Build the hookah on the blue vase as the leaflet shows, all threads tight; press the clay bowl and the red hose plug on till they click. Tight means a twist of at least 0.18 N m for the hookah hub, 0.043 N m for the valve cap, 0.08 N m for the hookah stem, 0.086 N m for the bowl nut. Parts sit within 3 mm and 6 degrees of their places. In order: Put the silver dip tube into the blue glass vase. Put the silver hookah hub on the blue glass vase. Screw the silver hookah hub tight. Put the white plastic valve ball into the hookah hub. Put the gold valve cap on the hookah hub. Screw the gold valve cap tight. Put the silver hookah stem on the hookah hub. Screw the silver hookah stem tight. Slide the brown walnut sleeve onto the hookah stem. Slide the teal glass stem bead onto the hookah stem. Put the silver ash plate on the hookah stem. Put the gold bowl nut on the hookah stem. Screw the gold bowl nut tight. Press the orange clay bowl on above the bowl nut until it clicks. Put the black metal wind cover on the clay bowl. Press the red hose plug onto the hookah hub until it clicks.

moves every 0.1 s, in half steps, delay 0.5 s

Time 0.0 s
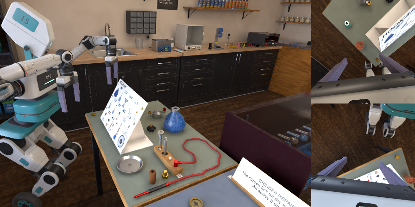C525 R390623505500600500513500599128e342569449 L429615593500600500487500401128e378560647

hold
R500496500 L500496500
R500488500e500488500 L500488500e500488500
R500476500e500474500 L500476500e500474500
R500466500e500464500 L500466500e500464500
R500456500e500460500 L500456500e500460500
R500448500e499456502 L500448500e499456498
R500452500e499458502 L500452500e499458498
R500460500e500460500 L500460500e500460500
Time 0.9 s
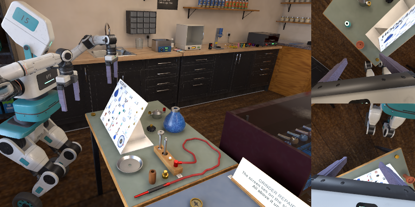C525 R390621505500600500513500599128e342568449 L429613593500600500487500401128e378559647

R500462500e500460500 L500462500e500460500
R500464500e500462500 L500462500e500462500
R500464500e500464500 L500464500e500464500
R500466500e500464500 L500466500e502464501
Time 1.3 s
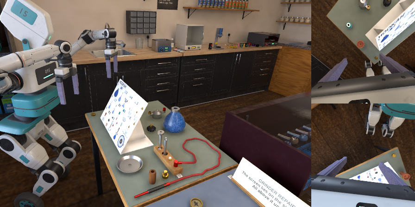C525 R390611505500600500513500599128e342559449 L429603593500600500487500401128e378550647

R500462500e500462500 L500462500e500462500
R500460500e500462500 L500460500e500460500
R500460500e500460500 L500460500e500460500
R500462500e500460500 L500462500e500460500
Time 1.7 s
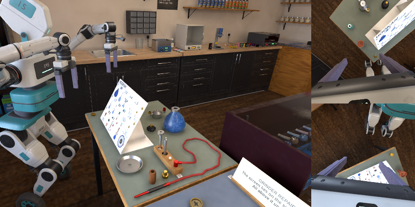C525 R390602505500600500513500599128e342551450 L429594593500600500487500401128e378542647

R500460500e500460500 L500462500e500462500
R500464500e500462500 L500464500e500462500
R500464500e500462500 L500464500e500462500
R500462500e500462500 L500462500e500462500
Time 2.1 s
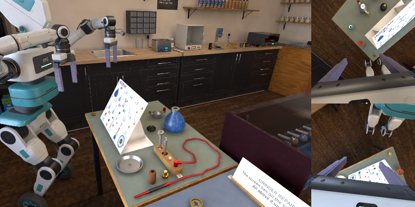C525 R390594505500600500513500599128e342542450 L429586593500600500487500401128e378533647

R500464500e501464498 L500464500e501464502
R500474500e501466496 L500474500e503466505
R500488500 L500488500e501480502
hold
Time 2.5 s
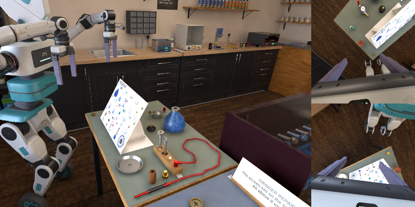C525 R390585505500600500513500599128e341533450 L429577593500600500487500401128e378525647

hold
hold
hold
hold
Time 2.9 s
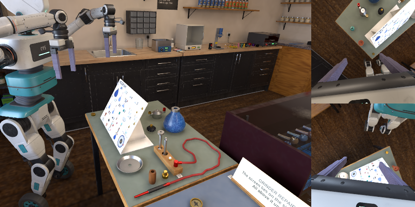C525 R390579505500600500513500599128e342525449 L429570593500600500487500401128e378516647

B498500504
B492500514
B485500528
R497498503 L497498503 B478499542
R499498504 B472498553
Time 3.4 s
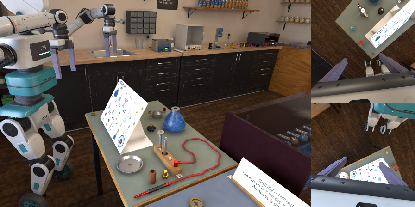C525 R390579505500600500513500599128e342525449 L429571593500600500487500401128e378516647

L499500504 B467498562
L498498501 B464498568
L498498501 B462498571
R499500502 B462498572
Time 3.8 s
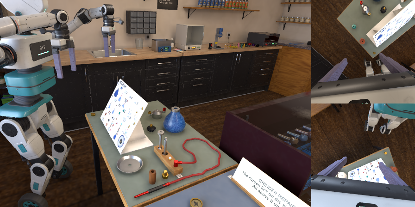C525 R389579510500600500509500600128e343525452 L425571599500600500491500400128e372516651

R500500500 B463497570
B466497565
B470498557
B475499546
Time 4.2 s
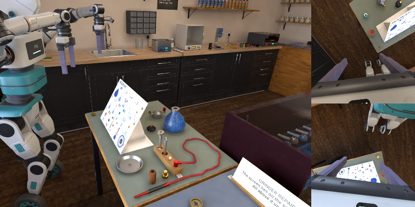C525 R384579528500600500490500600128e350525462 L403571623500600500510500400128e341516664

B482500534
L502500499 B489500521
R503502497 B497500509
L505502497 B505500506
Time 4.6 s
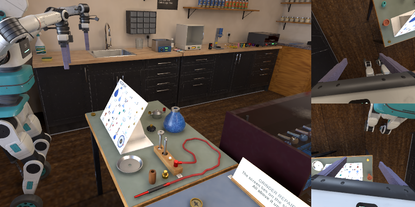C525 R374579548500600500469500595128e355525476 L372571644500600500531500405128e303516671

B514500512
B523500522
L501502504 B531501531
B539502539
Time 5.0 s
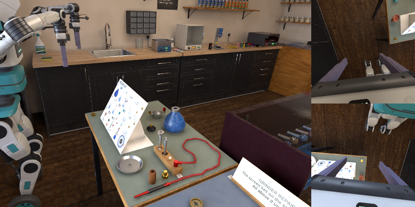C525 R367579557500600500459500591128e356525484 L354570652501600500541500409128e283516671

R501500502 B546502547
B552502553
B557503558
L499500502 B562504562
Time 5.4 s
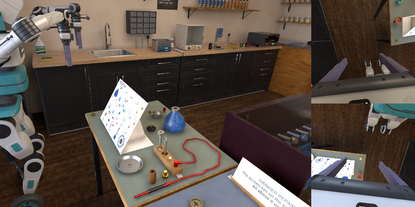C525 R372579563500600500455500589128e364525490 L356570658500600500545500411128e284516674

R499500504 B565504566
B567504568
B568505569
L498500501 B568505568
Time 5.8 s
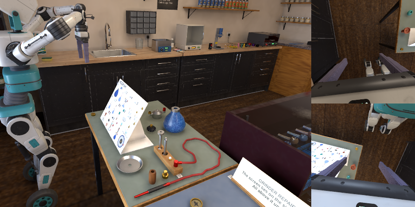C525 R389579588500600500443500582128e391525515 L359571680500600500557500418128e285516686

B566504567
B563504565
B560503561
B555503556
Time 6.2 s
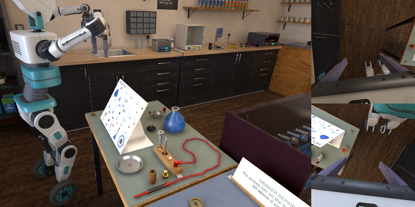C525 R405579629500600500428500569128e422525557 L358571712500600500572500431128e284516704

B550502550
L501498498 B543502543
B536501536
R501498496 B528501528
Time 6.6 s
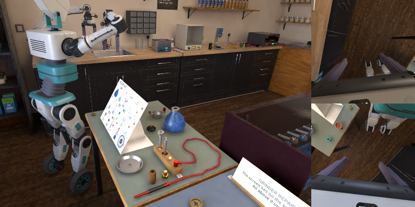C525 R414579673500600500415500553128e445525606 L350571745500600500585500447128e279516721

B519500520
L501500496 B510500511
L503498497 B504500502
R501500496 B504500495
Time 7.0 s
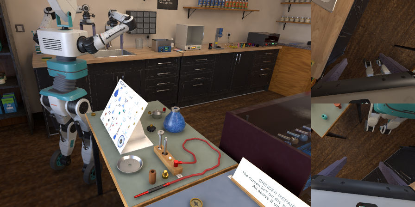C525 R414579707500600500408500539128e455525646 L340571769500600500592500461128e274516734

B509500489
B516500484
B522500479
B527499474
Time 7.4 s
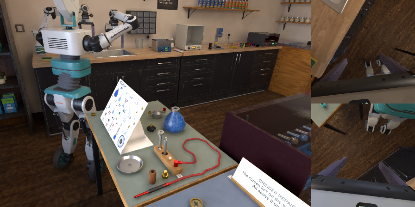C525 R412579721500600500406500533128e458525662 L334571777500600500594500467128e271516738

B532499468
B537499463
R502500501 L502502501 B542498458
L502502501 B546498453
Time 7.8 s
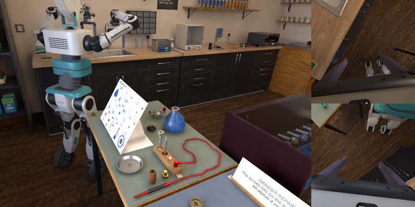C525 R416579721500600500407500536128e460525662 L340570780500600500593500464128e276516744

B550498449
B554497446
L502500501 B557497442
B560497438
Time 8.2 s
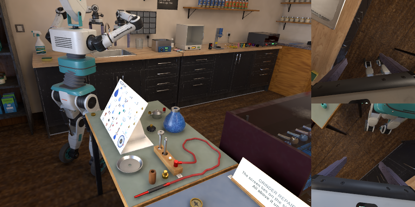C525 R428579726500600500410500544128e466525662 L358570792500600500590500456128e291516762

R501502498 B564496435
B567496433
B568496431
B569495429
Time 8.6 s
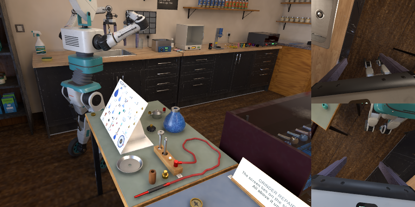C525 R448579730500600500418500558128e476525662 L389570806500600500582500442128e318516787

B571495428
B572495427
B573495426
B573495426
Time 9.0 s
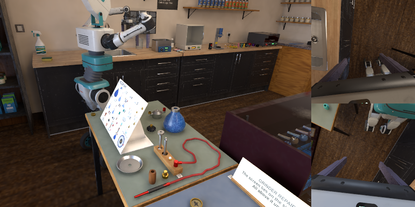C525 R475579731500600500431500573128e488525659 L432570818500600500569500427128e359516812

B572495427
R501500498 L501500498 B571495428
B570495429
B568496430
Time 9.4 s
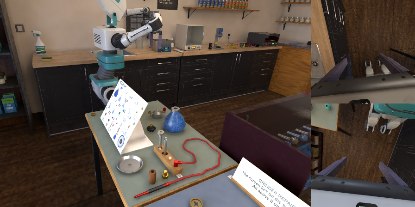C525 R504579726500600500449500586128e501525652 L482571820500600500551500414128e409516831

B566496432
B564496435
B561496438
B558497441
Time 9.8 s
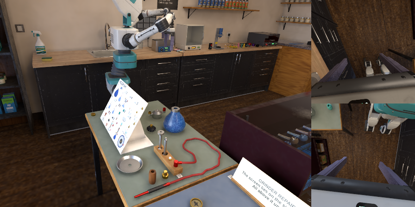C525 R533579714500600500470500595128e513525643 L532571810500600500530500405128e463516838

B554498445
B550498449
B546498453
B542498458
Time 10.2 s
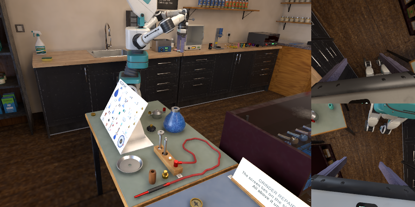C525 R556579698500600500491500600128e521525632 L575571792500600500509500400128e513516833

B537499463
R499498502 B532499467
L497498503 B527499472
B522500478
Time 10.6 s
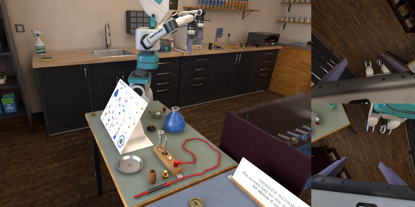C525 R571579681500600500508500600128e526525622 L607571770500600500492500400128e553516822

B517500483
R499500502 L499500504 B511500489
L499500502 B505500495
hold
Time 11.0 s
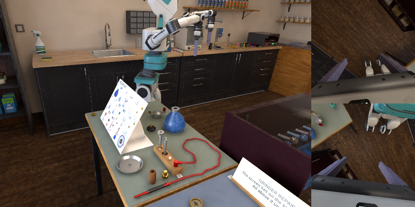C525 R581579668500600500520500598128e529525615 L626571752500600500480500402128e579516810

hold
hold
hold
B501500499
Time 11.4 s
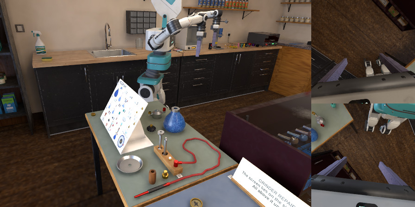C525 R585579661500600500525500597128e530525612 L635571744500600500475500403128e591516804

B507500492
B518500481
L503502497 B531499468
B542498456
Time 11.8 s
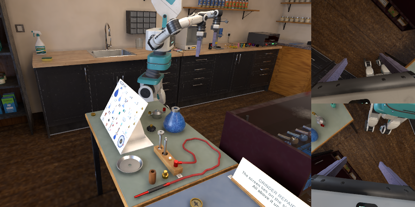C525 R584579661500600500525500597128e530525612 L635571744500600500475500403128e591516803

R501502496 L504502495 B550498446
B557497439
B562496435
R501502496 B564496432
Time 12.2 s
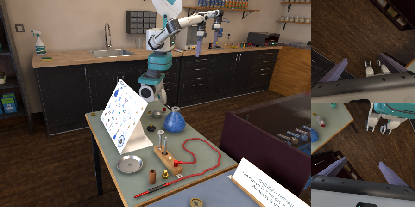C525 R585578659500600500528500596128e530525610 L637570740500600500472500404128e596516800

B563496432
R498500499 L498500499 B560496435
B555497441
B548498448
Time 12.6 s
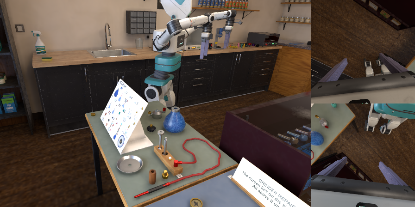C525 R592579639500600500543500590128e530525600 L657570711500600500457500410128e625516777

B539498458
B528499470
R499498504 B516499482
R501498504 L498498506 B506500491
